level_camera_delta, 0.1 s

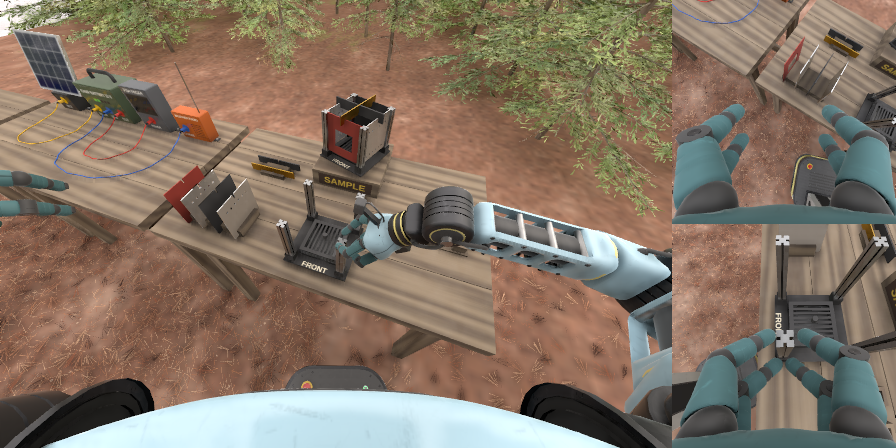R 29 420 259, -60 76 26, 36 -3 93, 22, tips 19 -16 131, 19 22 131, -19 9 130, -19 -9 130. L -450 240 215, -8 79 60, 98 -6 21, 80, tips 19 47 131, 19 -49 131, -19 -49 131, -19 49 131. Base. Camera 595, 0 80 60, 100 0 0

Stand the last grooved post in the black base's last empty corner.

R525466514501505501530t500484500i500513500m500521500r500479500 L491528565504513502481t500489500i500511500m500511500r500489500 B500500500
